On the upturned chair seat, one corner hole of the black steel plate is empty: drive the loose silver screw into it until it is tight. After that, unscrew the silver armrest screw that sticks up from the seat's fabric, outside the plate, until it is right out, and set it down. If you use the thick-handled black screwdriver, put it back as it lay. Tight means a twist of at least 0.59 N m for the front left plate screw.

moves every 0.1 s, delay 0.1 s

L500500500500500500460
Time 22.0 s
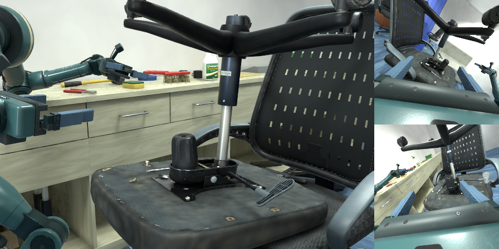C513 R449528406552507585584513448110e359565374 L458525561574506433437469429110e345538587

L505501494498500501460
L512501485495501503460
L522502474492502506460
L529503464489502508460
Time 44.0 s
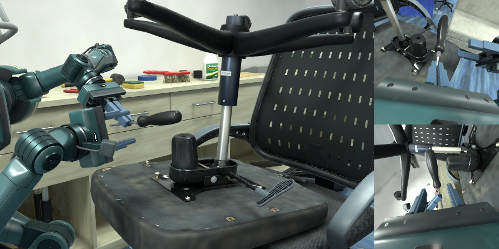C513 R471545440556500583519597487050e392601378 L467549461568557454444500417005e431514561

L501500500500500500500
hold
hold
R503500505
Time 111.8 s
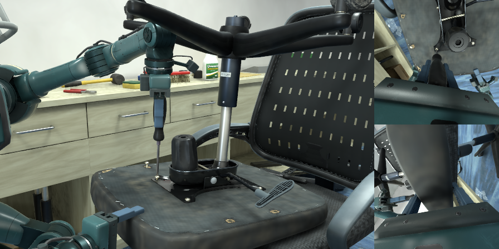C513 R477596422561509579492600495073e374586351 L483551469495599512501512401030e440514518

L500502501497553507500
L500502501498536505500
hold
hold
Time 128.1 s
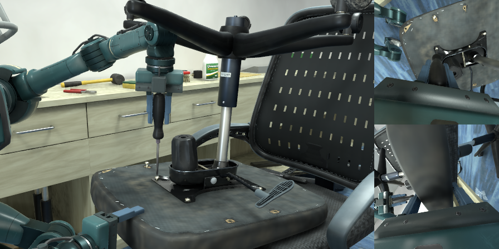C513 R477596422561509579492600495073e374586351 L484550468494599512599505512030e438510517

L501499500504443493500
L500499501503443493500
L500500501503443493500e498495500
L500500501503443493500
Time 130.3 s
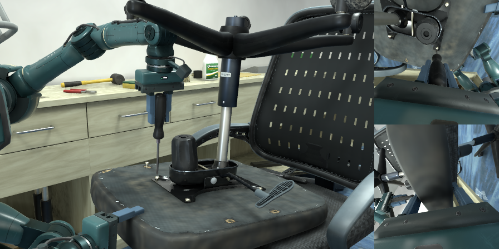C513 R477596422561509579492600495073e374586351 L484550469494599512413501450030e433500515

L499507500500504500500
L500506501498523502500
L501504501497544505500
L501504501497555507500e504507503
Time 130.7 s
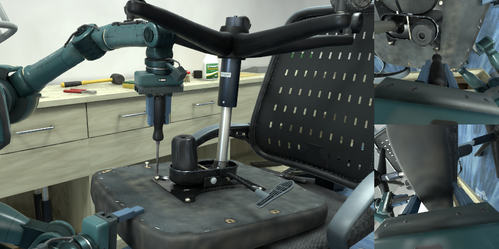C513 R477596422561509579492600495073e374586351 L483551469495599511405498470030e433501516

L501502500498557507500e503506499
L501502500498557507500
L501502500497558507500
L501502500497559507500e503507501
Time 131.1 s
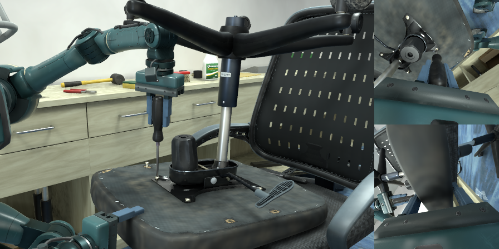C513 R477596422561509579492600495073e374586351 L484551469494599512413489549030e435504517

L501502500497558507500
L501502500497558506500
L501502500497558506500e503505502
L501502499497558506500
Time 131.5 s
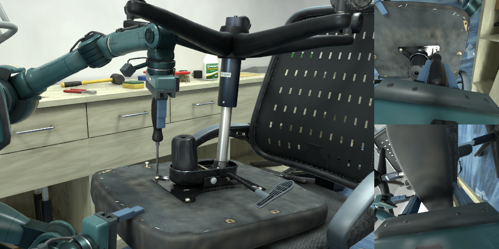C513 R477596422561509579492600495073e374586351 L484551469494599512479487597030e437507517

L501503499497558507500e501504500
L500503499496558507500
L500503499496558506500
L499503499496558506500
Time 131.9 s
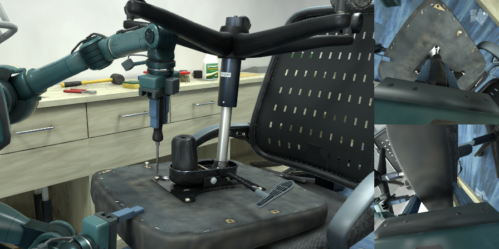C513 R477596422561509579492600495073e374586351 L484552468494599512559493581030e437508517

L500503499496557507500e502504502
L500503499496558507500
L499503499496558507500
L499502500496558507500e502504504
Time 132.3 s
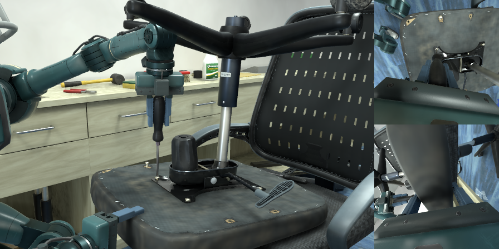C513 R477596422561509579492600495073e374586351 L483552468495599513599504512030e438510517

L499502500496558508500
L499502500496557508500
L499502500496557508500e501505503
L498502501496558508500
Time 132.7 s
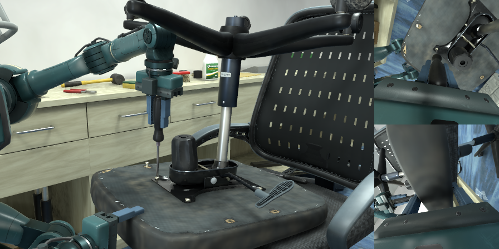C513 R477596422561509579492600495073e374586351 L483552468495599512575512435030e439512518

L498502501496558507500
L499502501497557508500e501504502
L500503501497557508500
L499503501497558508500
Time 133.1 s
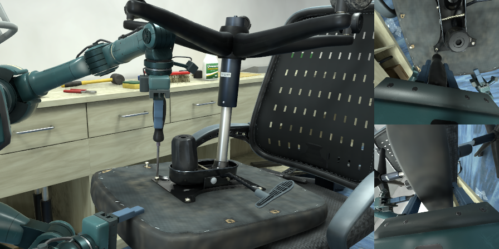C513 R477596422561509579492600495073e374586351 L483552469495599512501512401030e440513519

L500502501497554507500e501503501
L500502501498535505500
hold
hold
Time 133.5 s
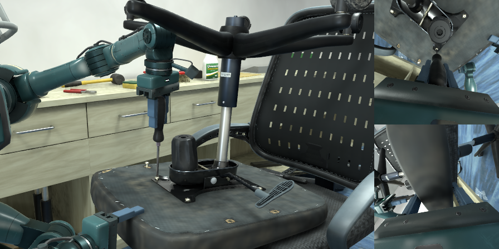C513 R477596422561509579492600495073e374586351 L483552469495599512443507418030e440514519

hold
L500498501
L500494500501496500500
L499494500502477498500
L499497499503456495500
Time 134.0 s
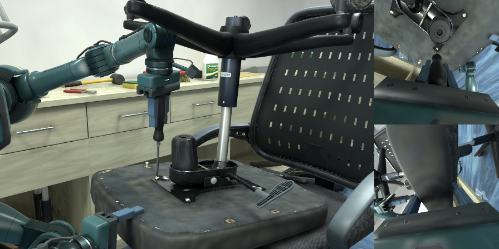C513 R477596422561509579492600495073e374586351 L483551469494599512444507418030e440514519

L500499499503445493500e498496500
L500499499503443493500
L500499499503444493500
L500500499503444493500e498496499
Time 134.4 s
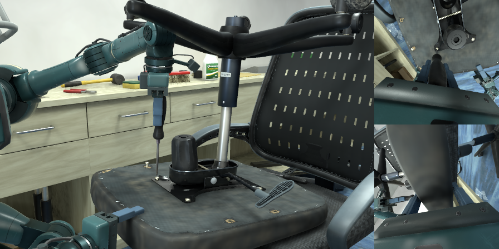C513 R477596422561509579492600495073e374586351 L483550469494599512522513403030e439513518

L500500499503443493500
L500499499503442493500
L501500499503442493500e498495497
L501500499503442493500
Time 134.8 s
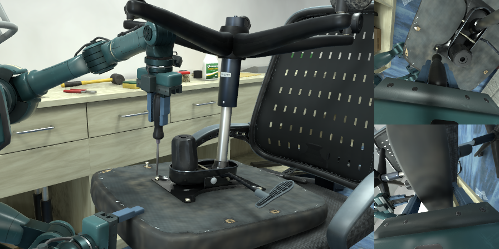C513 R477596422561509579492600495073e374586351 L483550468494599512587511452030e438511517

L501499500503443493500
L501500501503442493500e498495499
L500500501503443494500
L500499500503443493500
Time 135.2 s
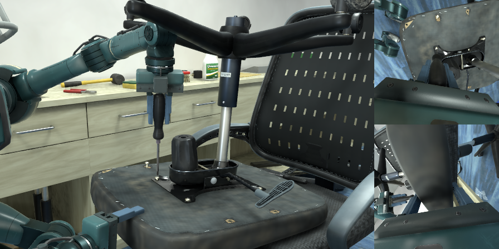C513 R477596422561509579492600495073e374586351 L484550468495599512597503522030e438510517

L501499500503444493500
L501499501503443493500e498495499
L500499501503443494500
L500499501503443494500e497494498
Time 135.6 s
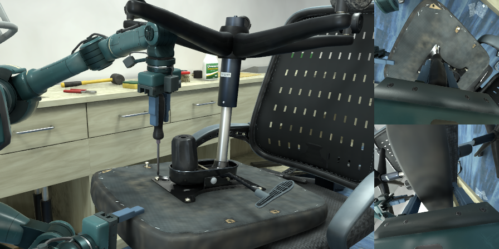C513 R477596422561509579492600495073e374586351 L484550468494599512540491591030e437508517

L500500501503443493500
L500499501503442493500
L499499501503442493500e497494500
L500499501503443493500
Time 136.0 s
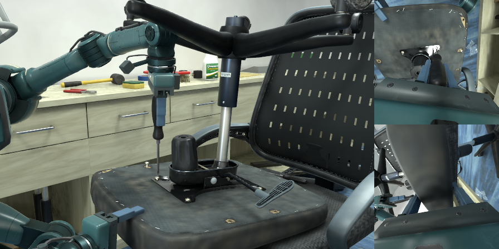C513 R477596422561509579492600495073e374586351 L484550469494599512460487591030e436506516

L499499501503442493500
L499500501503443493500e497493499
L499499501503443493500
L499499500503443493500
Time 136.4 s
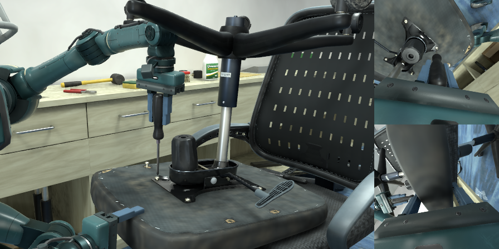C513 R477596422561509579492600495073e374586351 L484550469494599512409490540030e435504516

L498500500503443493500e497493497
L498500500503446494500
L499499500502465496500
L500499500501486498500
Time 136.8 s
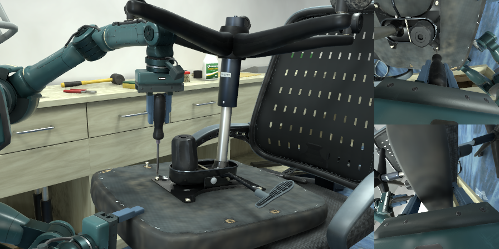C513 R477596422561509579492600495073e374586351 L483550469494599512408499462030e433501516

L500499500
L500499500500500500500
hold
hold
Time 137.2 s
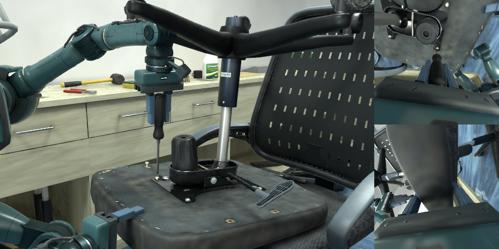C513 R477596422561509579492600495073e374586351 L484550469494599512413501450030e433501515

L499504500
L499508500500504500500
L500506501499523503500e501502503
L501502501498543505500e502504502
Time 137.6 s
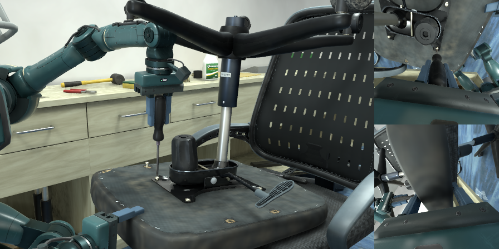C513 R477596422561509579492600495073e374586351 L483552469495599512411500455030e434501516

L501502501498555507500
L501502501498557507500
L501502501497557507500e503505502
L501502501497557506500
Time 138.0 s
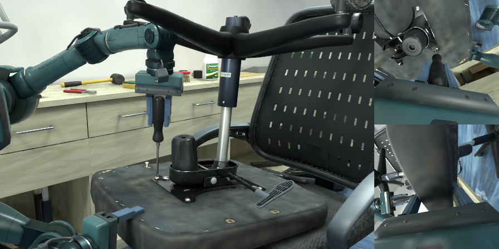C513 R477596422561509579492600495073e374586351 L484552469494599512403492521030e435504517

L501502500497558506500
L501502500498557506500
L501502499497557506500e503505499
L501502499497558506500
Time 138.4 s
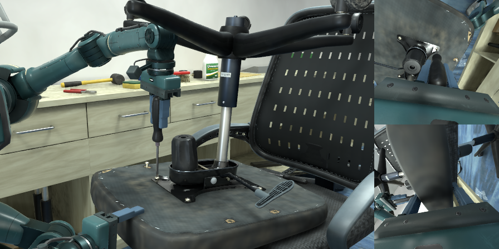C513 R477596422561509579492600495073e374586351 L484552469494599512450487586030e437506517

L501502499497558507500
L501502499497558507500e501505501
L500502499496558506500
L500502499496558506500
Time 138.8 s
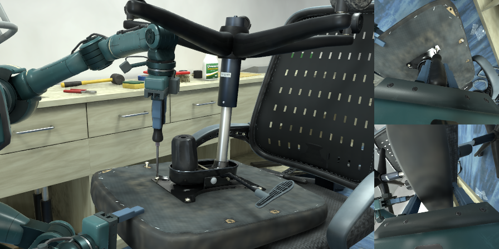C513 R477596422561509579492600495073e374586351 L484552468494599512531490595030e437508517

L500502499496557507500e502505502
L500502499496557507500
L499502499496558507500
L498502499496558507500e501504504
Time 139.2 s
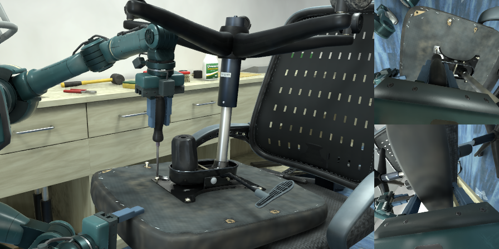C513 R477596422561509579492600495073e374586351 L484552468494599512591500541030e438510517

L498502500496558507500
L499502500496558507500
L499502500496558508500e502504502
L499502500497557507500
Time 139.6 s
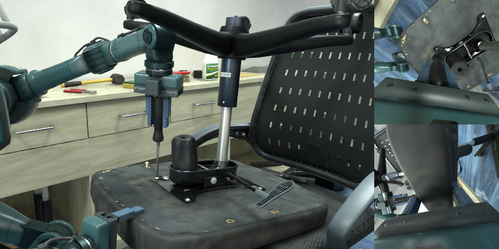C513 R477596422561509579492600495073e374586351 L483552468495599512591510460030e439512518

L498502500497557507500
L499502501497557508500e501504502
L499502501497557508500
L499502501497557508500
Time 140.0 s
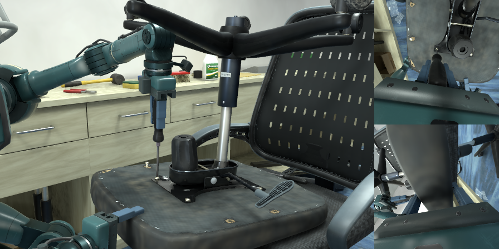C513 R477596422561509579492600495073e374586351 L483552469495599512522513403030e440513519

L499502502497558508500
L500502502497554508500e501503501
L500502502498535505500
hold
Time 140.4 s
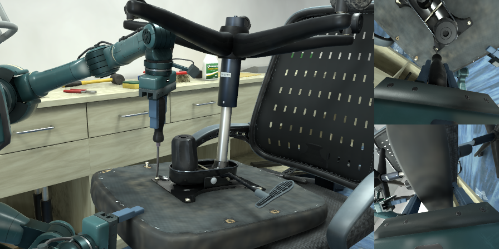C513 R477596422561509579492600495073e374586351 L483552469495599512453508412030e440515520

hold
L499502500501500501500
hold
hold
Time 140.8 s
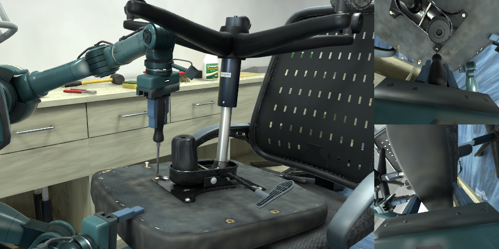C513 R477596422561509579492600495073e374586351 L483552469495599511442506419030e440514520

L500498501
L500494501501496500500
L499493500502477498500
L499496499502456494500
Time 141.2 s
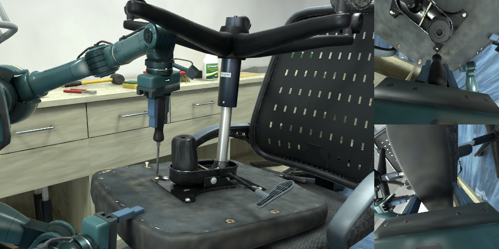C513 R477596422561509579492600495073e374586351 L483551469494599512443507418030e440514519

L500499499503444493500e498496500
L500500499503443493500
L500500498503443493500
L500500499503443493500e498496499
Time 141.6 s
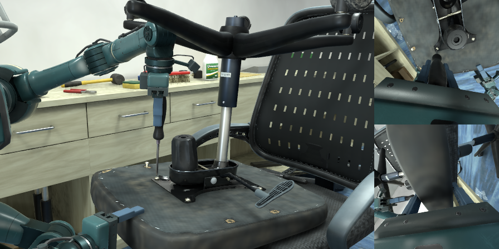C513 R477596422561509579492600495073e374586351 L483550469494599512521513403030e439513518

L500499499503442493500
L500499499503443493500
L500500499503443493500e498496498
L501500500503442493500
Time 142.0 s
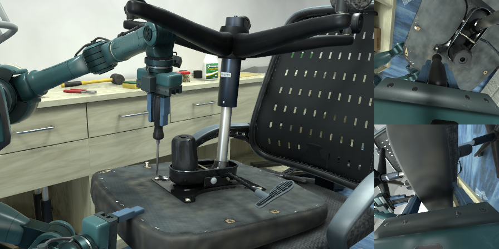C513 R477596422561509579492600495073e374586351 L483550468495599512587511451030e439511518

L501499500503442493500
L501499500503443494500e498495498
L500499500503443494500
L501499501503443493500
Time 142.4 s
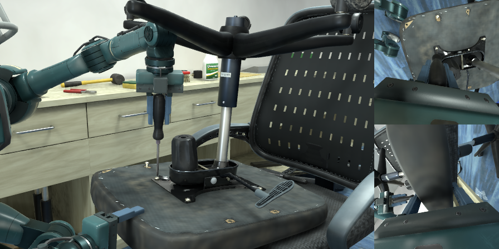C513 R477596422561509579492600495073e374586351 L484550468494599512598503522030e438510517

L501500501503442493500e498496499
L501500501503443493500
L500499501503443493500
L500499501503443493500e498494499
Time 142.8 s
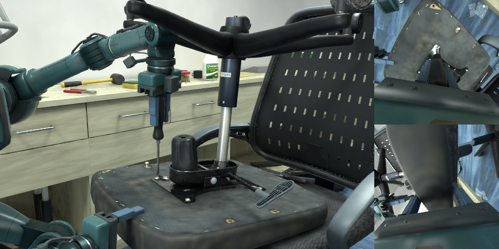C513 R477596422561509579492600495073e374586351 L484550468495599512541491591030e437508517

L500499501503443493500
L500499501503442493500
L500500502503442494500e497494499
L499499501503442493500
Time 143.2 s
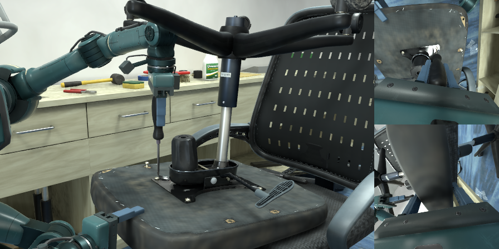C513 R477596422561509579492600495073e374586351 L484550469495599512470487594030e437507517

L499499500503443493500
L499499501503442493500
L499499501503443493500e496493498
L498499500503443493500
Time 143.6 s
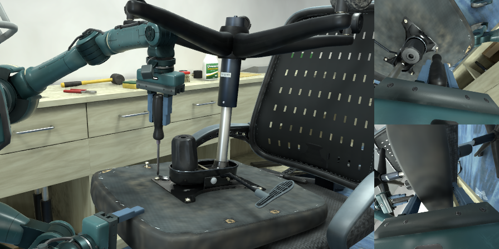C513 R477596422561509579492600495073e374586351 L484550469494599512405491530030e435503516

L498499499503443493500
L499500500503447494500e496493497
L499499500502465496500
L500499500
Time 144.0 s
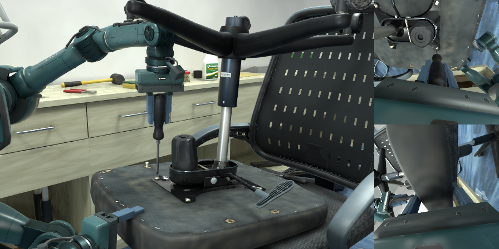C513 R477596422561509579492600495073e374586351 L483550469494599512408499461030e434501516

hold
L500500501500500500500
hold
L500500500
L500503500
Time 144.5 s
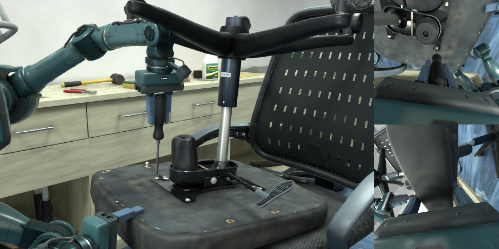C513 R477596422561509579492600495073e374586351 L483550469494599512413501451030e433501516

L499507500500503500500
L500506500499521502500
L500503500498540505500
L501503500497551507500e504507502
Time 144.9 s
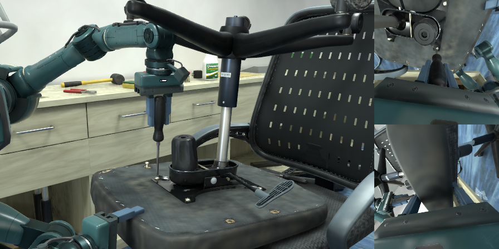C513 R477596422561509579492600495073e374586351 L483551469495599512408500461030e434501516

L501503500497553507500
L501504500497554506500
L501504500497554506500e503506503
L501502501497553506500e503505501
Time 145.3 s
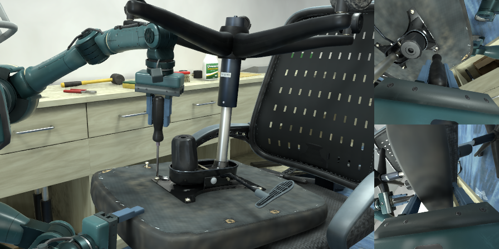C513 R477596422561509579492600495073e374586351 L484552469494599512406490534030e436504517

L501502500498553506500
L501502500497553506500
L501502500497553506500e502504501
L501502499497554506500
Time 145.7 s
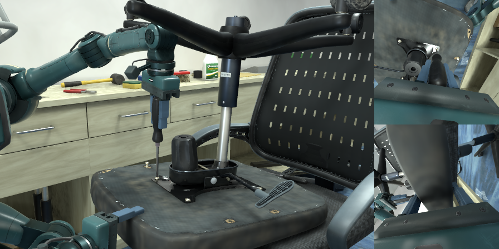C513 R477596422561509579492600495073e374586351 L484552469494599512456487589030e437507517

L501502499497554506500
L500502499497554506500
L500502499496554506500e501503503
L500502499496554506500
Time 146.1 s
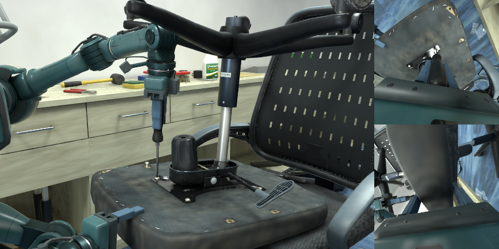C513 R477596422561509579492600495073e374586351 L484552468494599512532490594030e438509517

L500502499497553506500
L499502499497553506500
L499502499496550506500e501503504
L500502500497532504500
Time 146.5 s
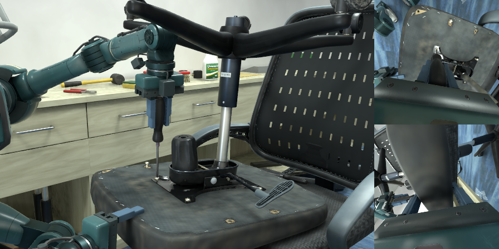C513 R477596422561509579492600495073e374586351 L484552468494599513593501537030e438511518

hold
hold
hold
L500498499
L500494499500497499500
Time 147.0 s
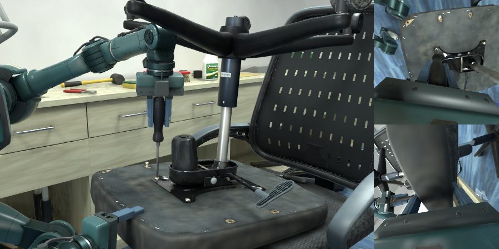C513 R477596422561509579492600495073e374586351 L484552468494599512598503519030e438511518

L500494499501479497500
L501496500502460495500
L501499500503449494500e497495498
L500499501503447494500
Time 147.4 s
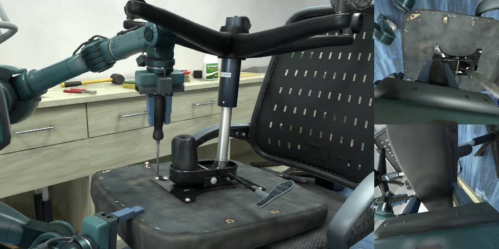C513 R477596422561509579492600495073e374586351 L484550468494599512589499546030e438510517

L500499501503447493500
L501500501503447493500e498496500
L501500501503447494500
L500499501502447494500
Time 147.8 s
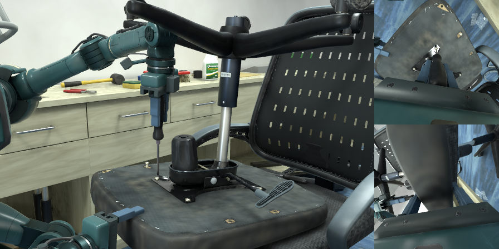C513 R477596422561509579492600495073e374586351 L484551468495599512532490594030e437508517

L500499501502446493500e497494501
L499499501503448493500
L499499501503448494500
L499499501503447494500e497494499
